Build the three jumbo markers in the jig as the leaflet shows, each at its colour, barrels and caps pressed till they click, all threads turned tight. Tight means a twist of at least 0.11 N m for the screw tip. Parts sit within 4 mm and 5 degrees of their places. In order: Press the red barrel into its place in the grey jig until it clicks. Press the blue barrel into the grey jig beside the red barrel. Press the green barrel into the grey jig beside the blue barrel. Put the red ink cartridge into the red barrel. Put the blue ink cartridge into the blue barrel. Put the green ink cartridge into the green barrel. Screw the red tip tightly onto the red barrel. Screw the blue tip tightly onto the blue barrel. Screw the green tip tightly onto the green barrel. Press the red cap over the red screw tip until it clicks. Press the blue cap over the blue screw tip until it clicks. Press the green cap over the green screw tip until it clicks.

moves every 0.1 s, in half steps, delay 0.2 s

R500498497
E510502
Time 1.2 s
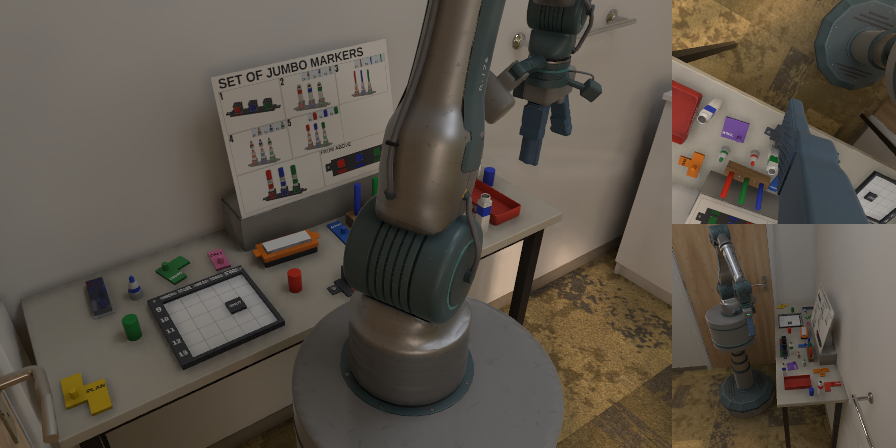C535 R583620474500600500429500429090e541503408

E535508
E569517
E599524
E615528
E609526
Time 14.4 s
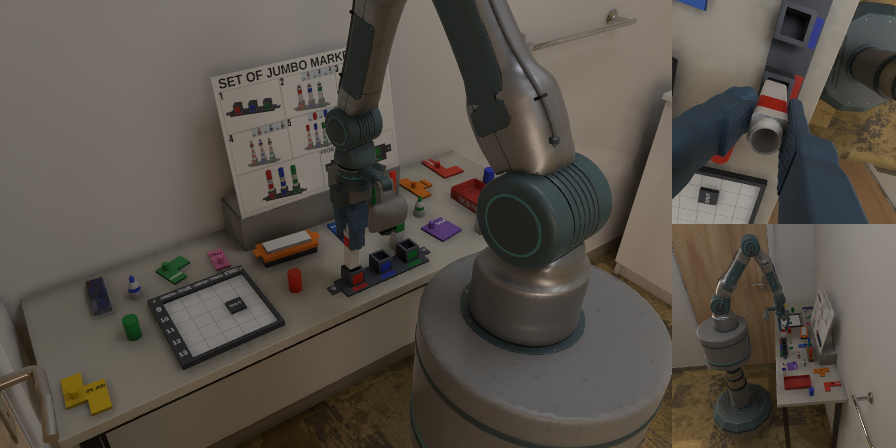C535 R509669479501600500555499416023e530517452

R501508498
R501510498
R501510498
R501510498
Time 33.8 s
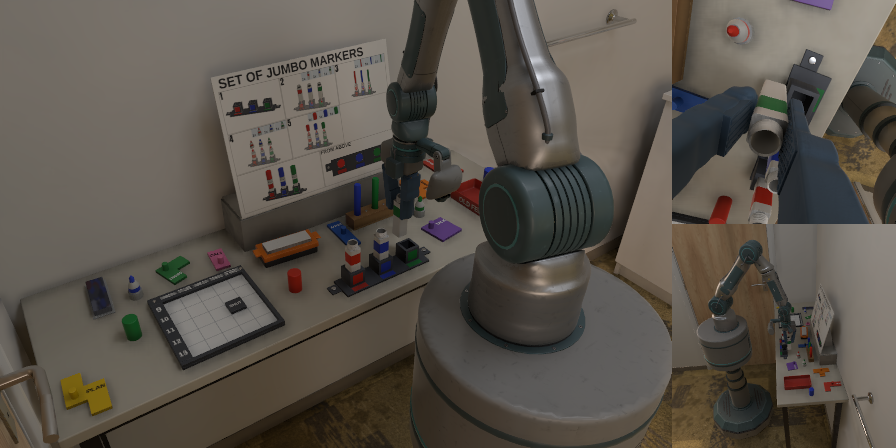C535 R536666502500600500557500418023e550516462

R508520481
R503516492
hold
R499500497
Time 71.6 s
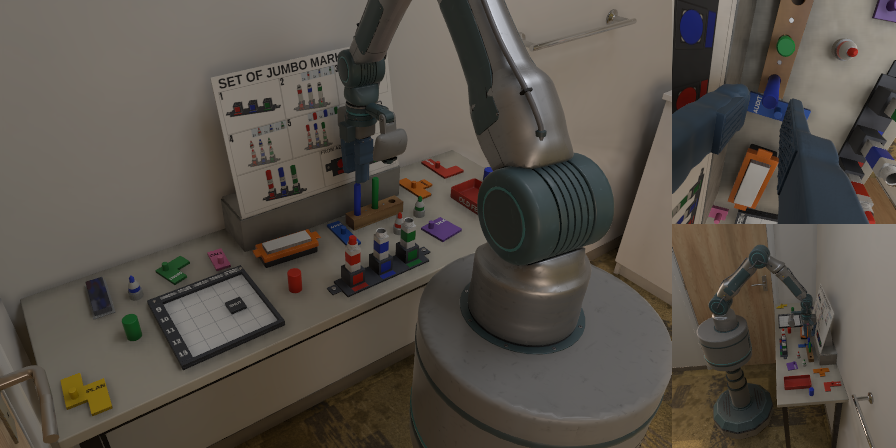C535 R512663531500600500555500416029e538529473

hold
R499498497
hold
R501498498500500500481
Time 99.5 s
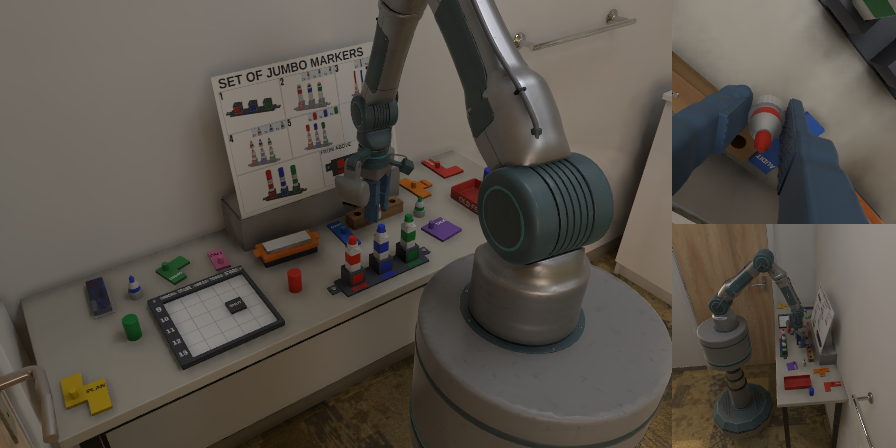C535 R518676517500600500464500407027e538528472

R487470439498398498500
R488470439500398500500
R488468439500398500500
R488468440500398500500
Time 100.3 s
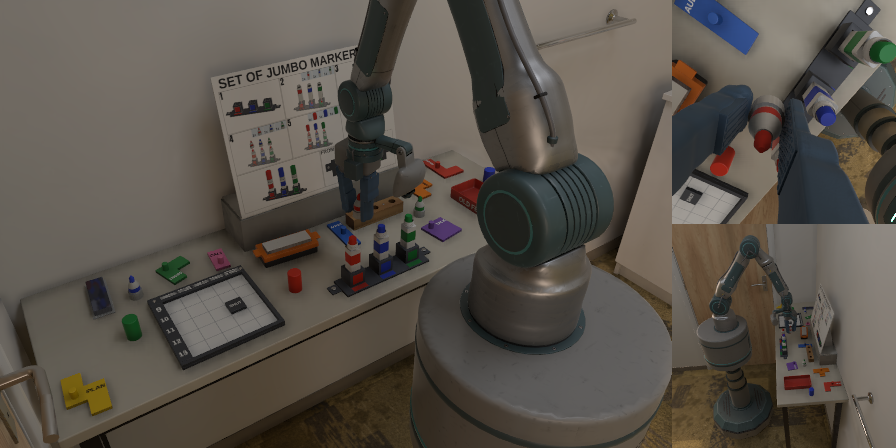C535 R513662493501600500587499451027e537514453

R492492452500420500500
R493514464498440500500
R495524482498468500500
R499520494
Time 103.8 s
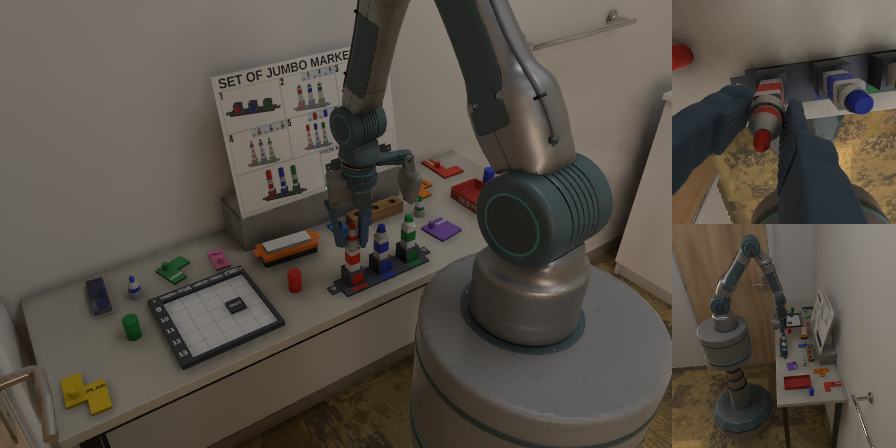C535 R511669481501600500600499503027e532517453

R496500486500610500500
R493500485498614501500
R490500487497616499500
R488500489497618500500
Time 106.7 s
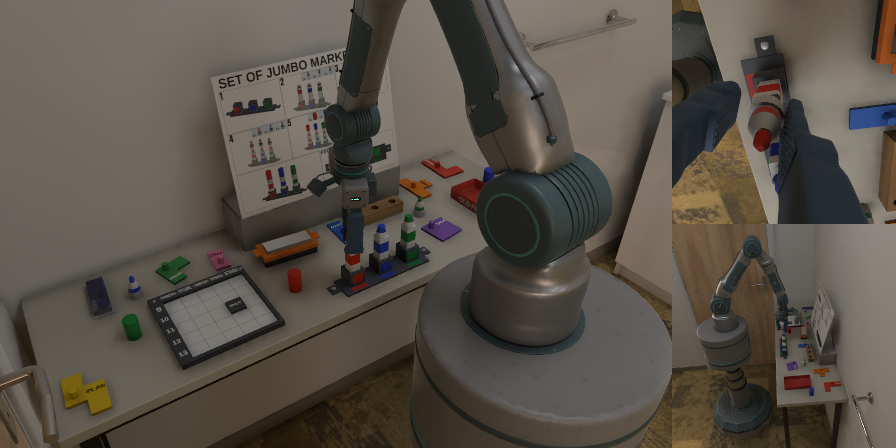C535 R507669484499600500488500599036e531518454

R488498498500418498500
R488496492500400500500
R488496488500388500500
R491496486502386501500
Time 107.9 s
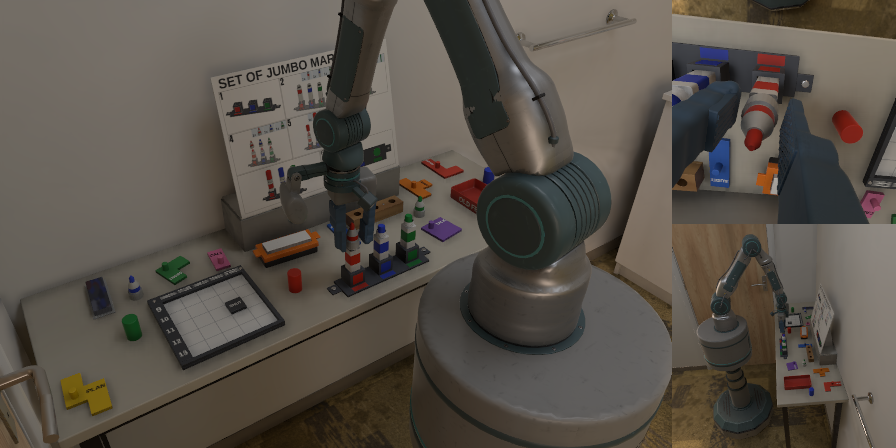C535 R503669478500600500417500444036e528517451

R518498491500384500500
R517498494500382500500
R518498499500382500500
R518498503500384500500
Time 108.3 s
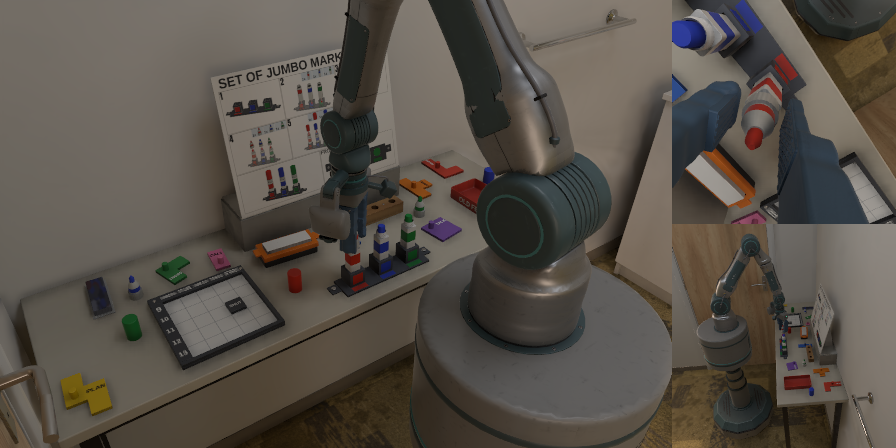C535 R506669476499600499484499401036e530516450

R517498507500384500500
R516498508500382500500
R514498511500382500500
R510498513501384501500
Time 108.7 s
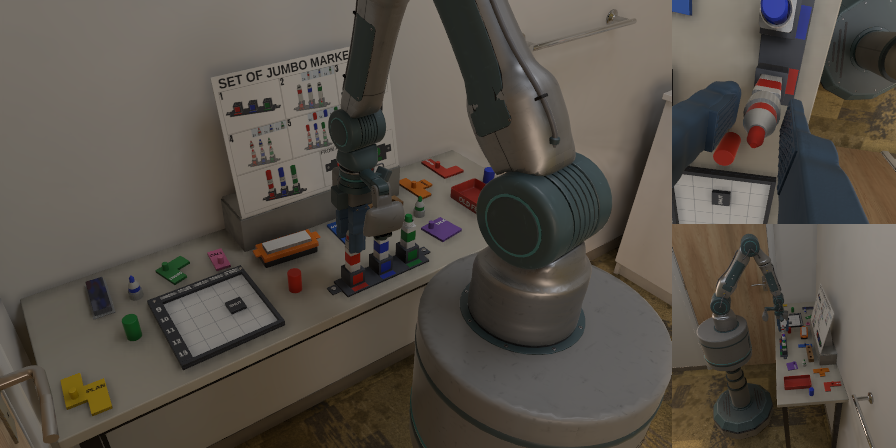C535 R510669477499600499562499421036e532516452

R506498513503392501500
R505498511502404499500
R500498508500426500500
R496498506500448500486
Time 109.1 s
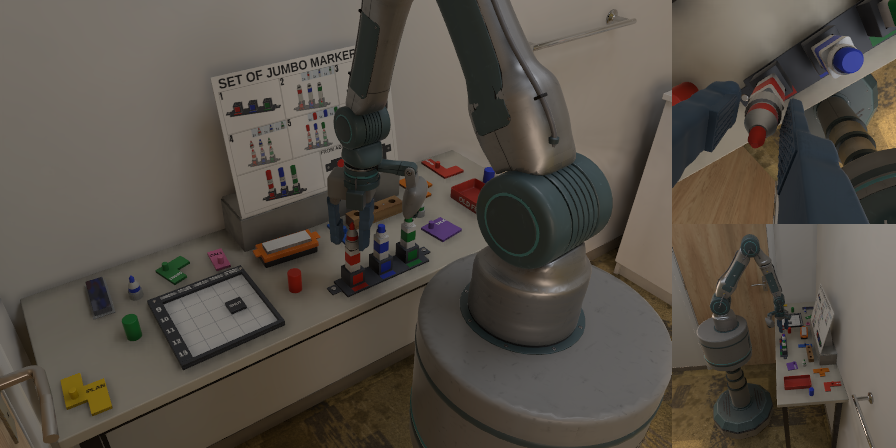C535 R511669480500600499599500488036e532516453

R496498502502472500500
hold
R498498498
hold
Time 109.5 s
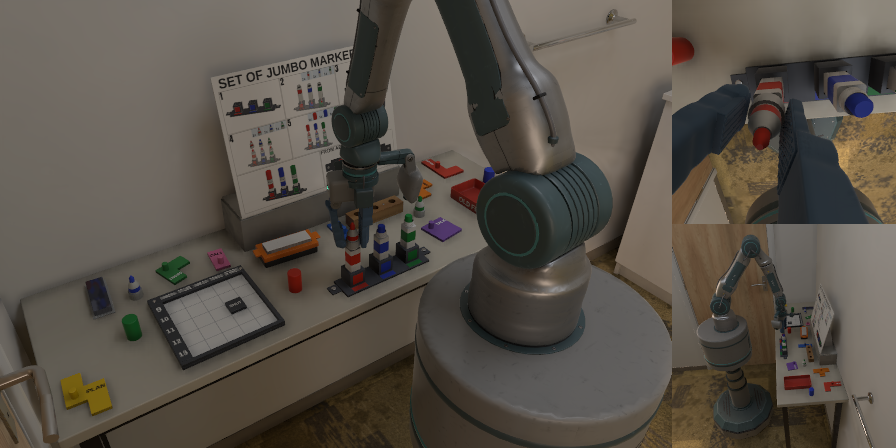C535 R511669481500600499598500521027e532517453

R498498498500500502493
R498498498500500502504
hold
hold
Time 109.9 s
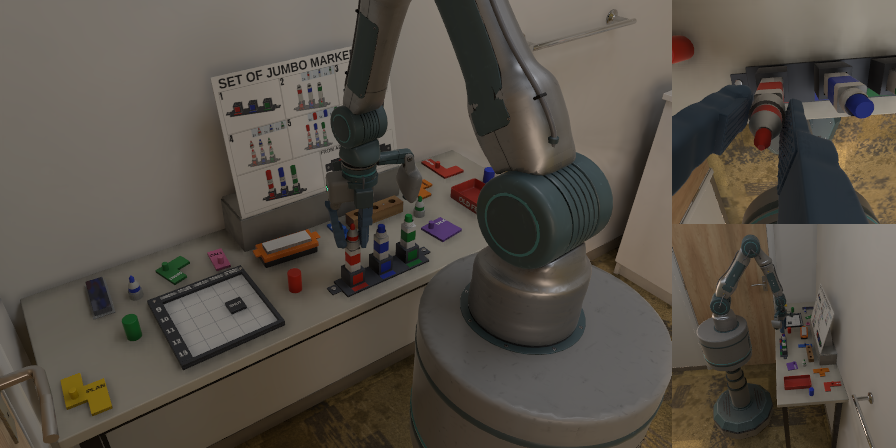C535 R511669481501600499598500521027e532517453

hold
hold
hold
R499498496500526500500
R500498492500554500500
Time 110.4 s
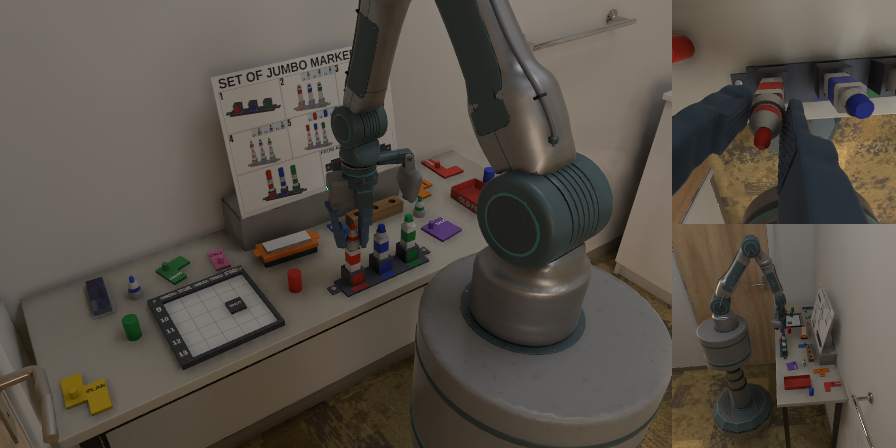C535 R511669481501600499598500521027e532517453

R500498488500582502500
R496500486500600502500
R494500487500612500500
R491500486500616500500
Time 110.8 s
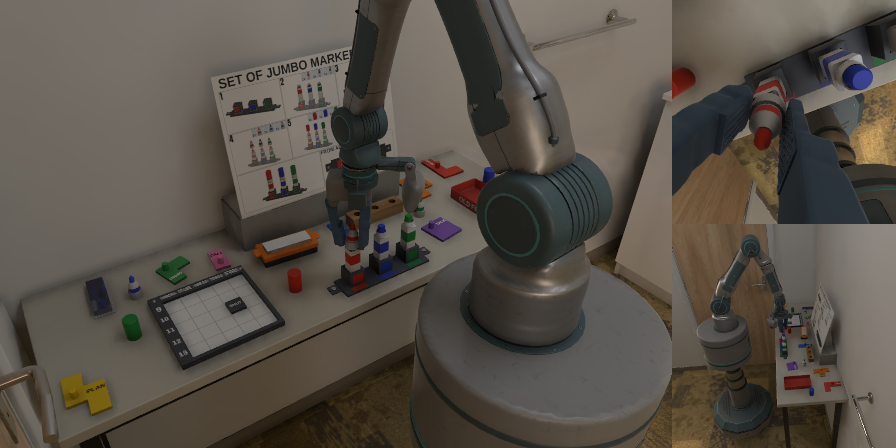C535 R511669479500600499595500470027e532516453

R489500488498616501500
R489500491498616501500
R488498493500616500500
R487498496500616500500
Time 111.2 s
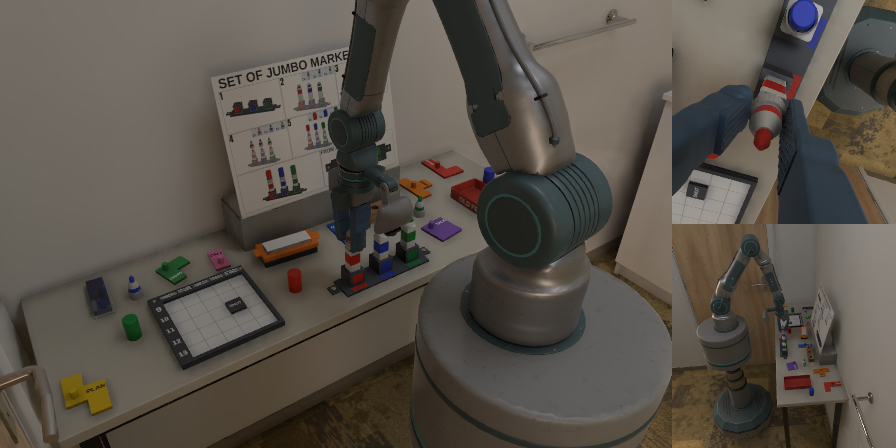C535 R508669478500600499544499410027e531516452

R486498499500616500500
R488498500498618500500
R488498504498618500500
R490498506501618502500
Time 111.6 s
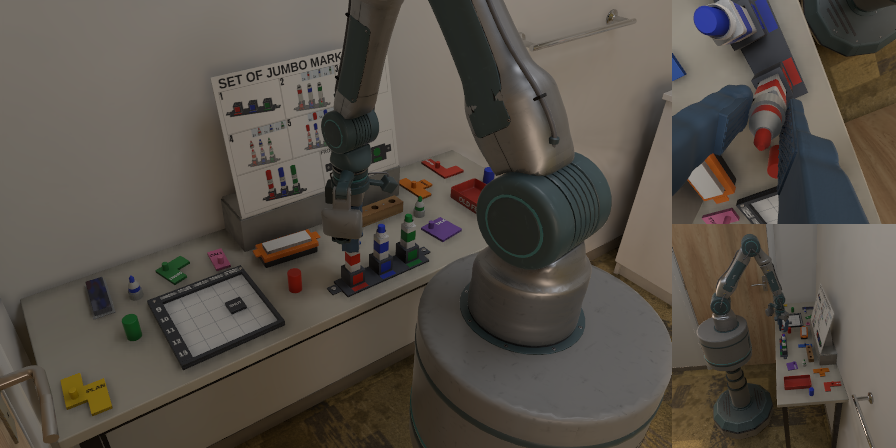C535 R506669478500600500464500407027e529517451

R491500508501616502500
R494500508501616501500
R496500509500616500500
R497500512500618500500
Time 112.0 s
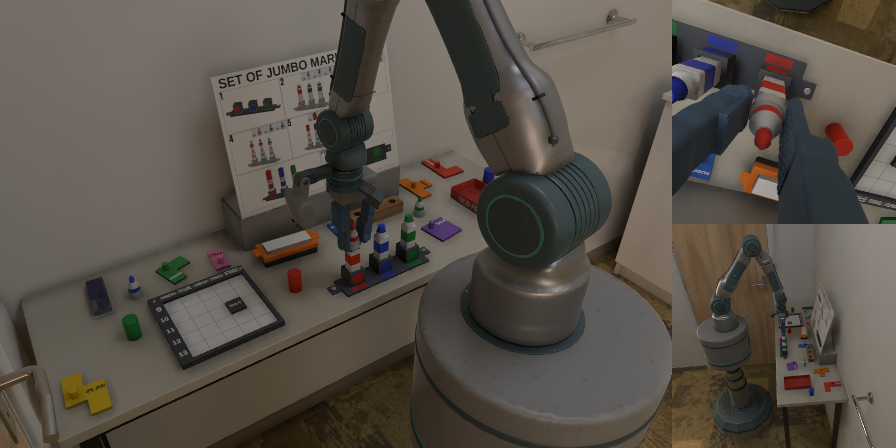C535 R504669479500600500407500463027e528518452

R502500513500618500500
R504500512500618500500
R509500510500616500500
R511500508502614499500
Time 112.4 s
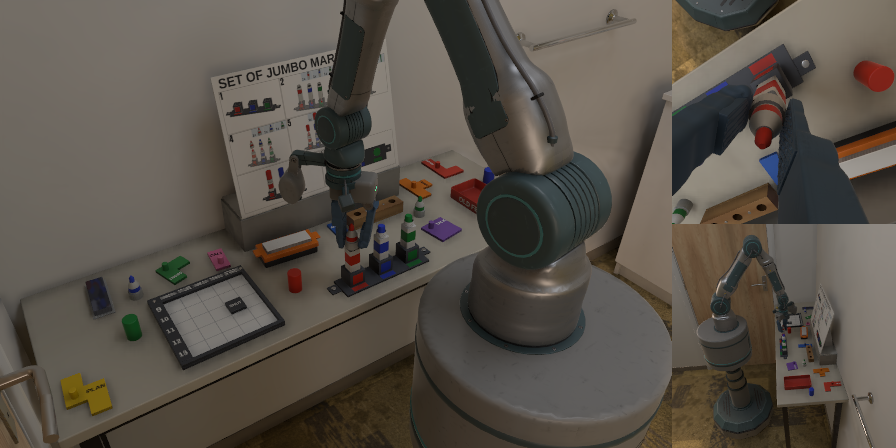C535 R504669482500600499410501543027e528518453

R512500506502608499500
R511500502501596498500
R509500501500576500500
R507500498500554500510
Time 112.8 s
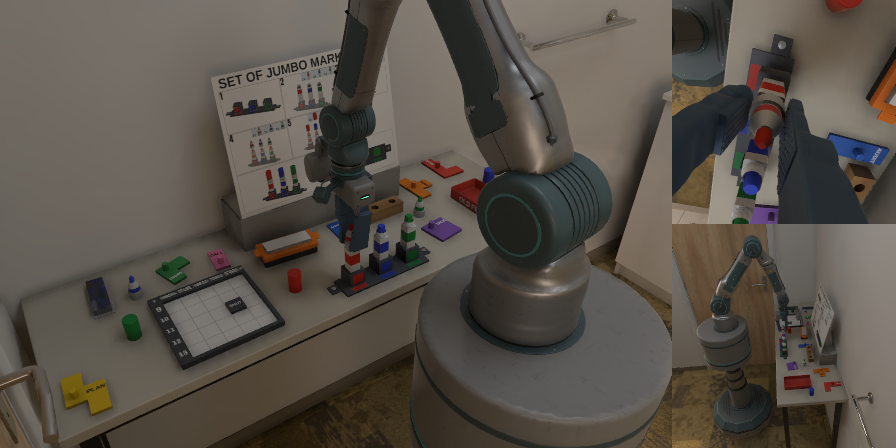C535 R506670484500600500470500595027e530518454

R504500499498530500509
R502498498
hold
hold
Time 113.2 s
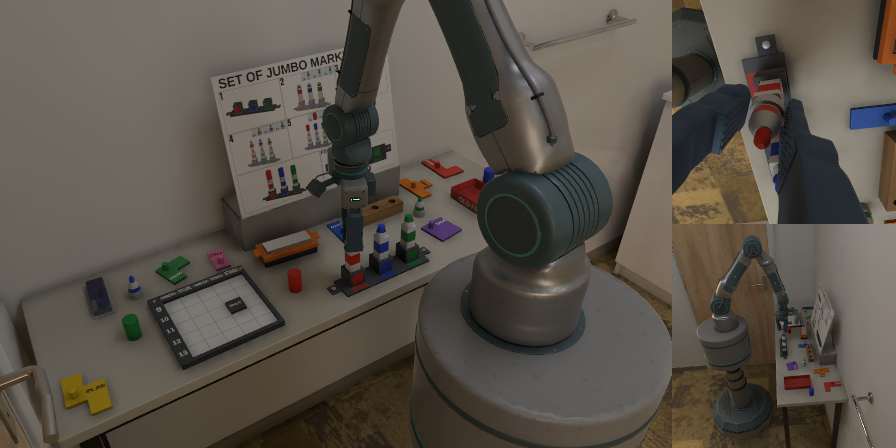C535 R507670484500600499489501599036e530518454

hold
R498498500500474500500
R492498501502446500500
R488498498502418500500
R488498492500400500500
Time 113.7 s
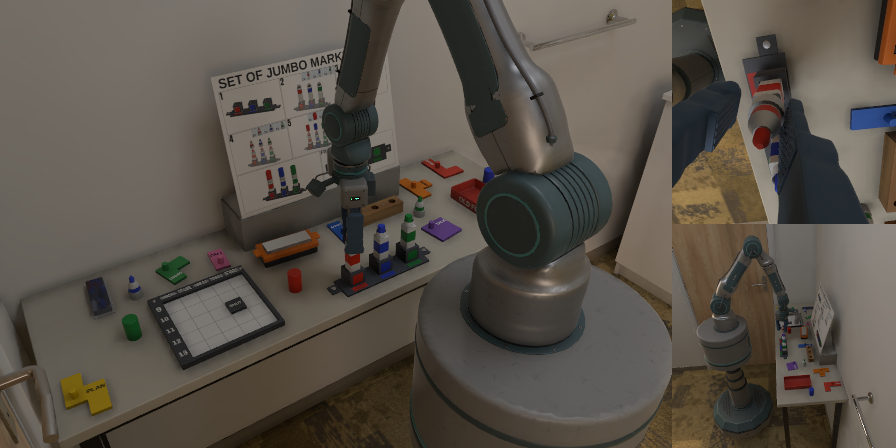C535 R506670484500600499478501597036e530518454

R488498488500388500500
R491498486499384502500
R492496483500384503500
R496496481501384502500
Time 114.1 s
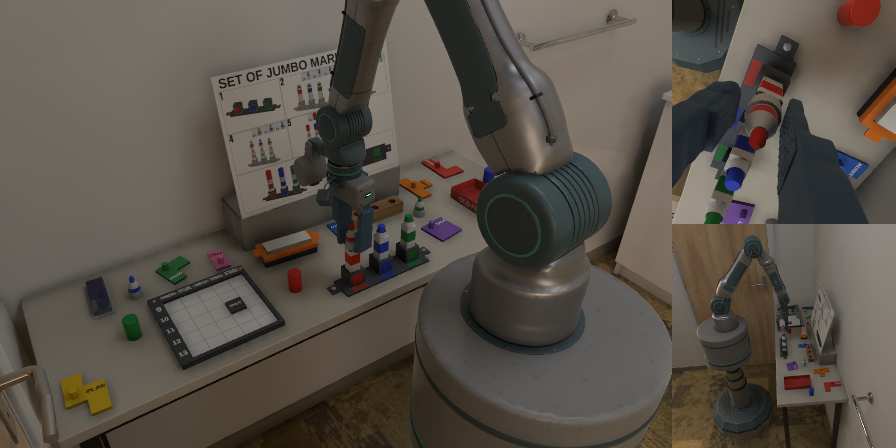C535 R504670483500600500420500560036e528518453

R500498481501384502500
R504498481500384500500
R507498483500384500500
R509498484500382500500
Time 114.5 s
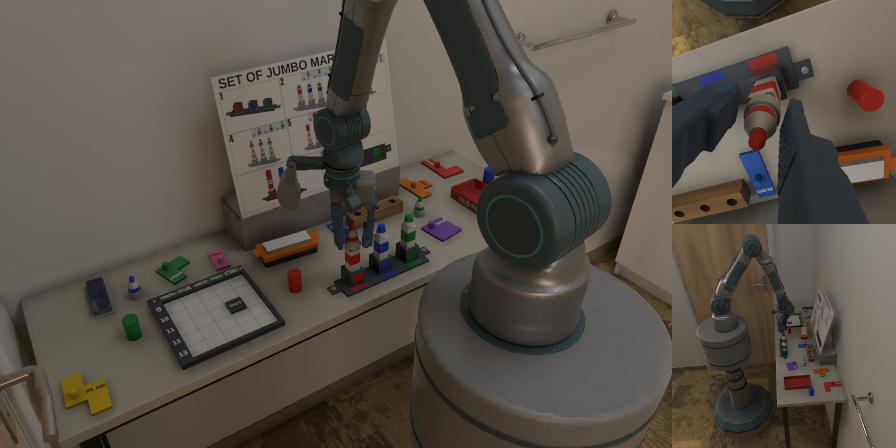C535 R503670480499600500402499482036e528518451

R512498486500382500500
R515498489500384500500
R517498492500384500500
R518498495500384500500
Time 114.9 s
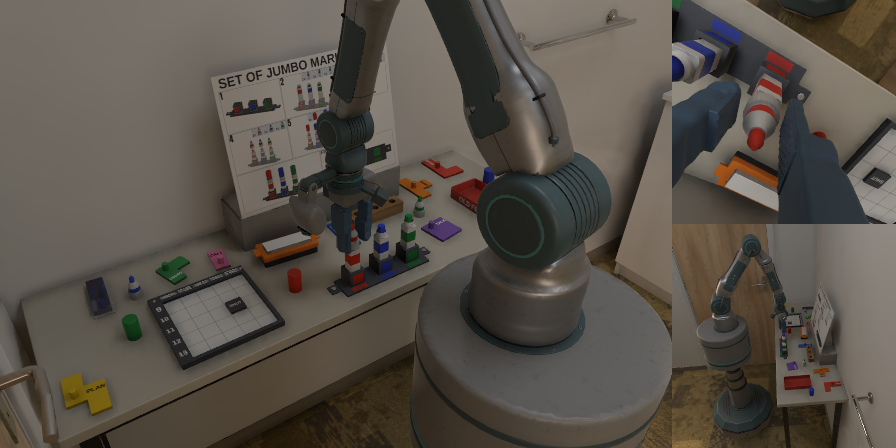C535 R505670477499600500446500416036e529517451

R518498499500384500500
R520498501500384500500
R518498505500382500500
R516498508500382500500
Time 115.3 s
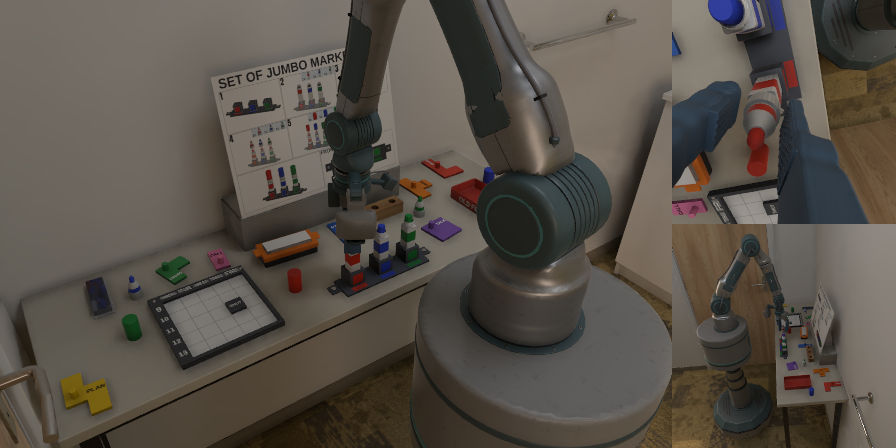C535 R508670476499600499525500403036e530516451

R513498513500382500500
R512498514500384500500
R506498513502392499500
R505498511502404499500
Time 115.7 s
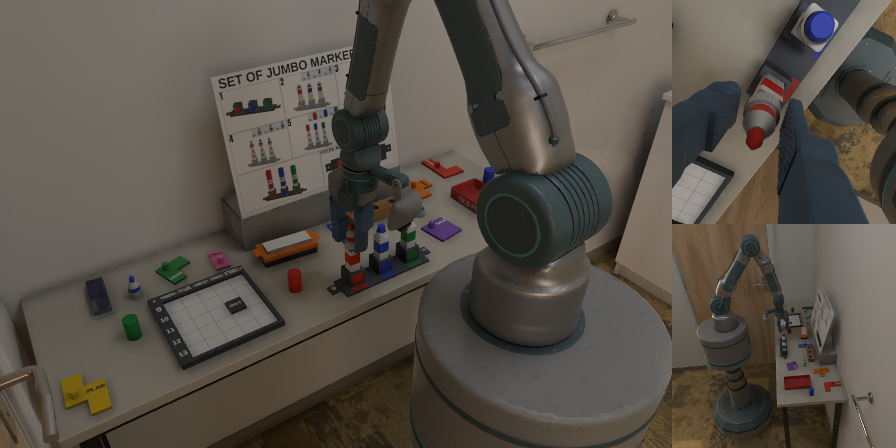C535 R511670479500600498588500453036e532517453

R500498508502426500500
R496498506500448500486
R496498502500472500500
hold
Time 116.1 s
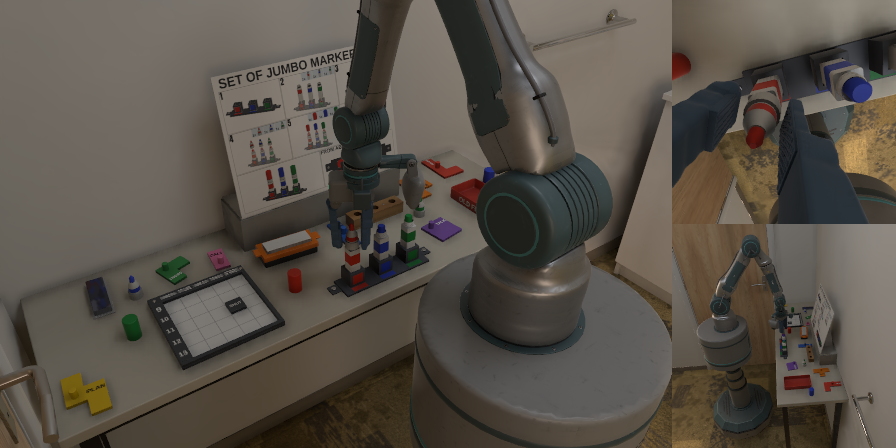C535 R511670481501600499599500512036e532517454

R500498498
hold
hold
R500496498500500502493
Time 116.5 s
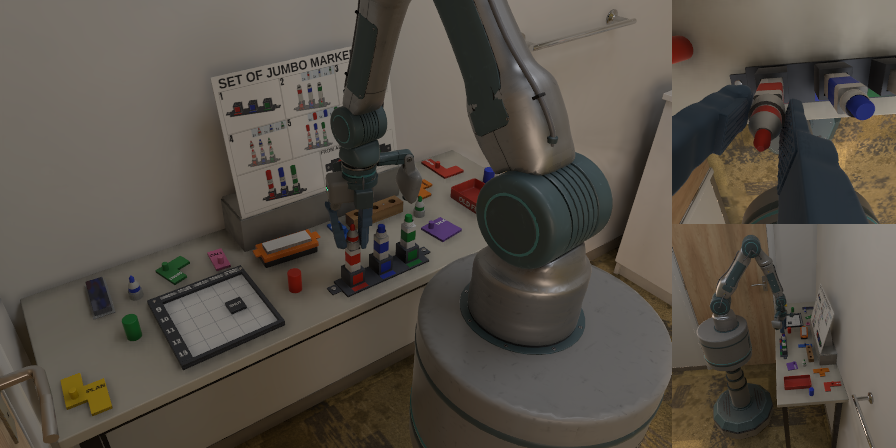C535 R511670481501600499598499520027e532517454

R500496498500500502504
hold
hold
hold
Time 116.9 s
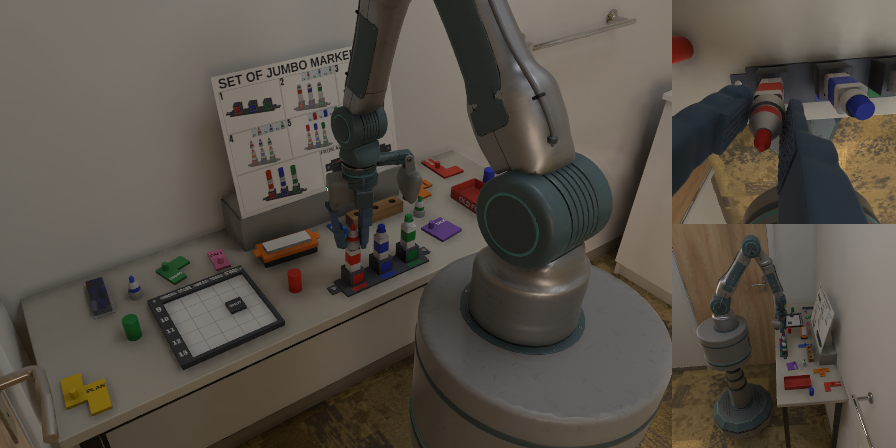C535 R511670481501600499598500520027e532517454

hold
R499498496500524500500
R500498492500552500500
R498498488500582500500
R496498486500600500500
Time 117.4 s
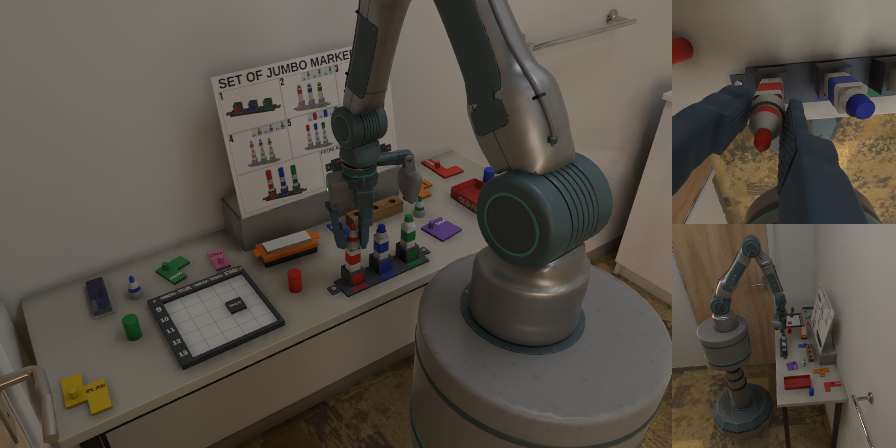C535 R511670481501600499600499510027e532517454

R494498485500612500500
R491498486500616500500
R489498488500616500500
R488498489500616500500
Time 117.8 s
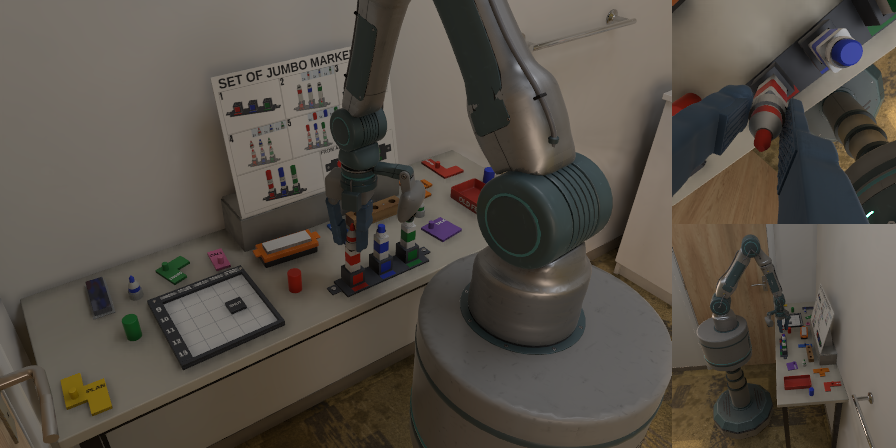C535 R510670479500600499582499443027e531517452

R488498493500616500500
R487498496499616502500
R486498499500618502500
R486498501500618502500
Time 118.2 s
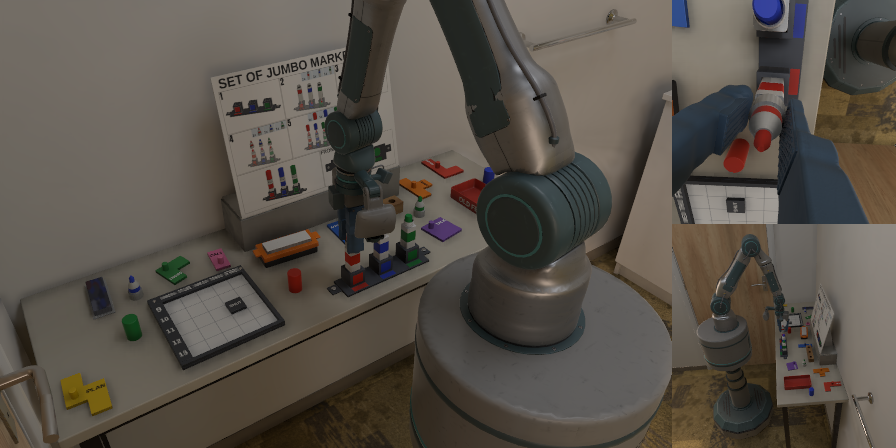C535 R507670477500600499514499401027e529517451

R487498504500616500500
R488498507498616501500
R491498508498618501500
R493498510500618503500
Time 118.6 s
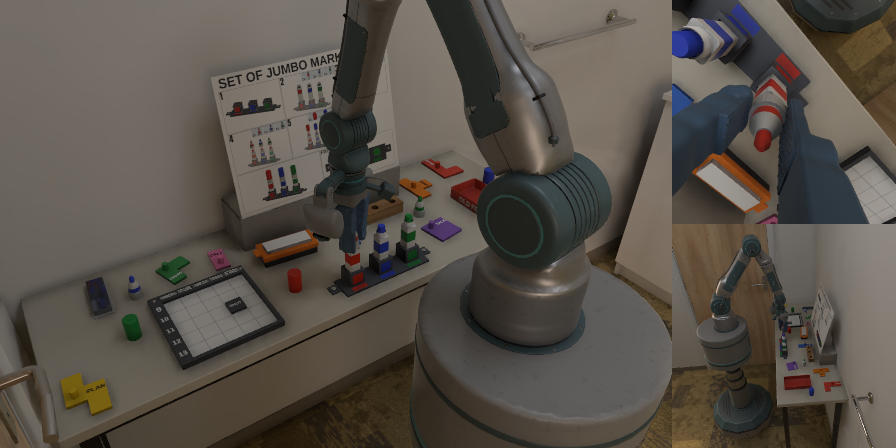C535 R505670478500600500437500422027e528518452

R495498511502616501500
R498498512502616501500
R502498512500616500500
R504498512500618500500
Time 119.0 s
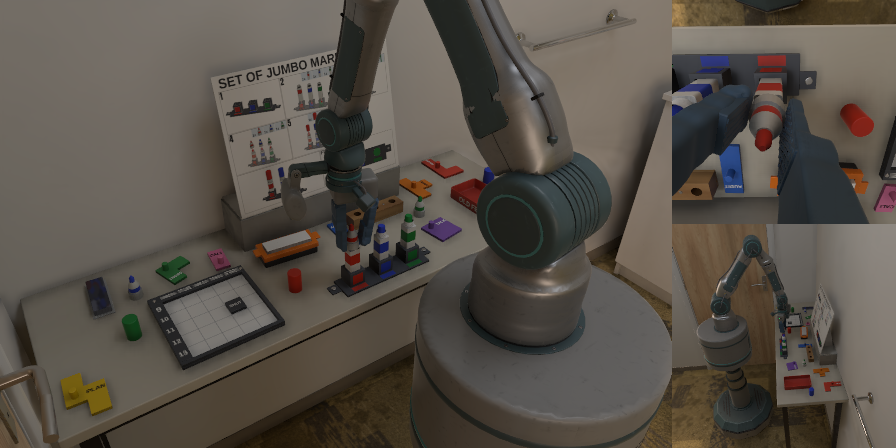C535 R503670481500600500400500493027e528518453

R509498510500618500500
R511500508502614499500
R512500506502606499500
R512500505501596498500
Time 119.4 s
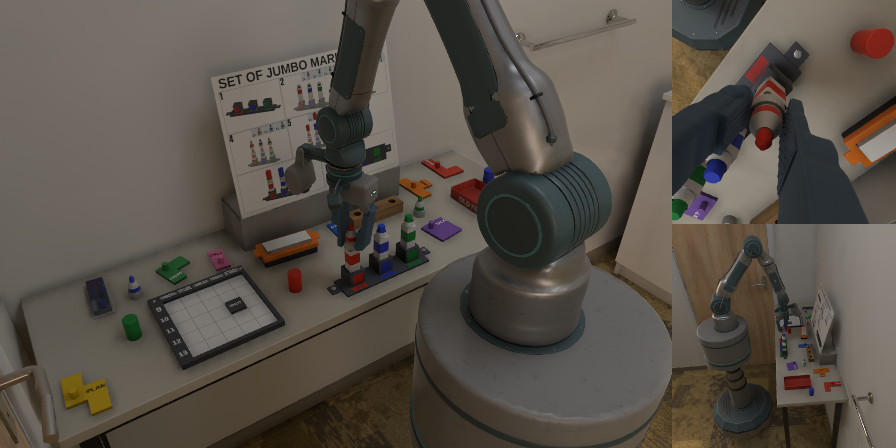C535 R504670483500600499427500569027e529519454

R511500502500576500500
R509498499500554500510
R504498499500528500509
hold
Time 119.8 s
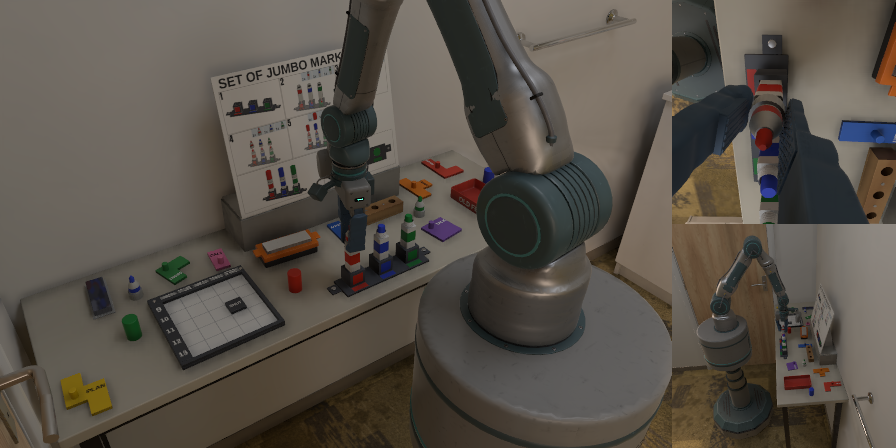C535 R506670484500600500480500598027e530518455

hold
R500498498500500500500
hold
hold
R498498500500474498500
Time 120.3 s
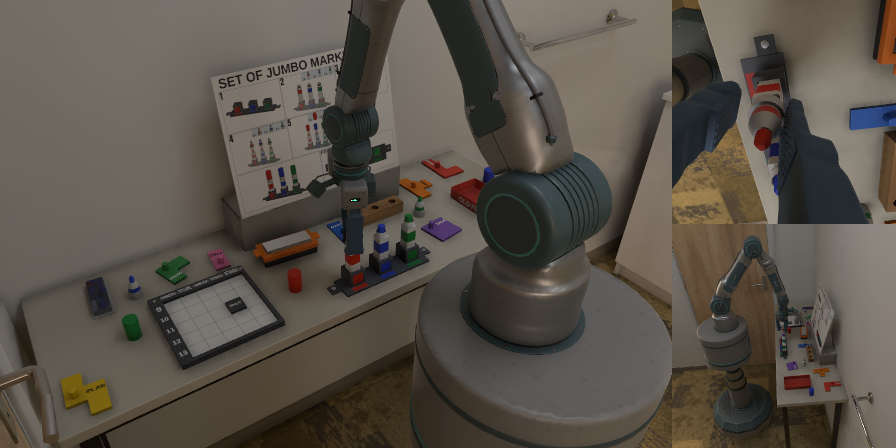C535 R507670484500600500488500599036e530518455

R494498501500446498500
R488496498500418500500
R488496492498400499500
R488496488500390500500
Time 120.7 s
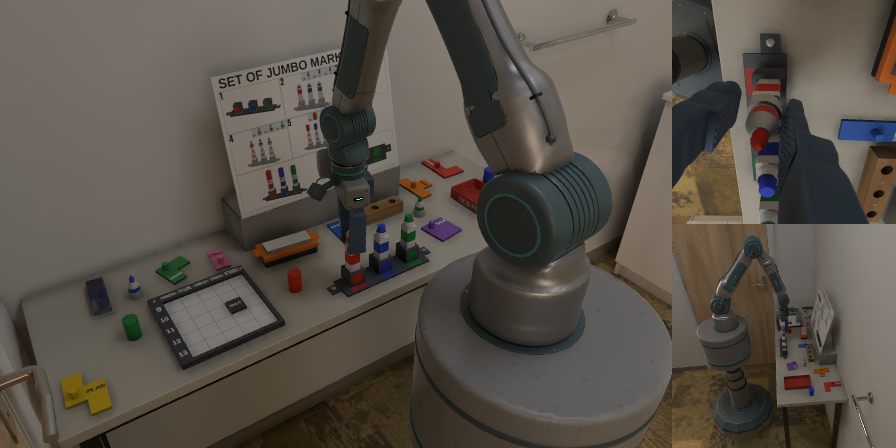C535 R505670484500600500449500586036e529519454

R489498485500386500500
R492498483499384501500
R498498480498382501500
R502498480498384501500
